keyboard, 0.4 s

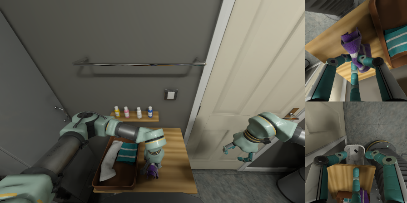R 422 525 283, 0 100 9, -51 8 -86, 51, tips 0 -34 147, 29 17 146, -29 17 147. L 7 572 264, 0 99 12, -100 0 1, 10, tips 0 9 146, 10 -12 147, -10 -11 147. Base. Head 0 35. Camera 708, 0 58 82, 100 0 0

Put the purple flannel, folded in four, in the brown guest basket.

L> a1 x10
